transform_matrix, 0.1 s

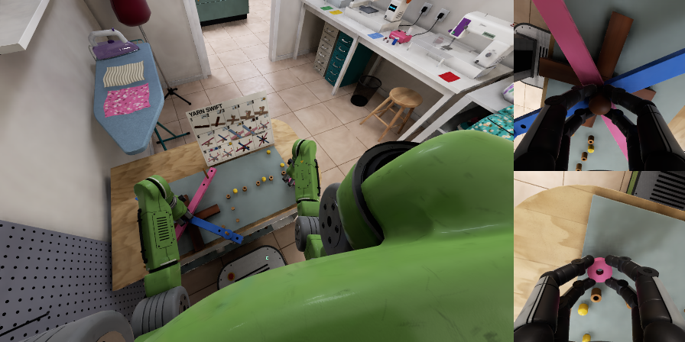R 385 -360 44, 1 0 -100, -26 97 0, 14, tips 19 -14 146, 18 16 146, -18 16 146, -18 -14 146. L 407 160 104, 0 -1 -100, 95 32 0, 8, tips 18 12 147, 18 -11 146, -18 -10 145, -18 10 146. Base. Camera 94 -29 814, 47 -21 -86, -42 -91 0
right matrix: -0.965 -0.262 0.005 0.385 -0.262 0.965 -0.001 -0.360 -0.005 -0.002 -1.000 0.044; gripper: 0.014; thumb: 0.019 -0.014 0.146; index: 0.018 0.016 0.146; middle: -0.018 0.016 0.146; ring: -0.018 -0.014 0.146
left matrix: -0.323 0.947 0.000 0.407 0.947 0.323 -0.009 0.160 -0.008 -0.003 -1.000 0.104; gripper: 0.008; thumb: 0.018 0.012 0.147; index: 0.018 -0.011 0.146; middle: -0.018 -0.010 0.145; ring: -0.018 0.010 0.146
base: 0.000 0.000 0.000

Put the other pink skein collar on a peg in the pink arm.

right matrix: -0.958 -0.287 0.004 0.393 -0.287 0.958 -0.001 -0.347 -0.004 -0.002 -1.000 0.091; gripper: 0.000; thumb: 0.018 -0.005 0.143; index: 0.018 0.000 0.140; middle: -0.018 0.002 0.140; ring: -0.018 0.003 0.140
left matrix: -0.323 0.946 0.000 0.407 0.946 0.323 -0.010 0.160 -0.009 -0.003 -1.000 0.104; gripper: 0.000; thumb: 0.018 0.010 0.146; index: 0.020 -0.005 0.145; middle: -0.016 -0.008 0.144; ring: -0.016 0.006 0.144
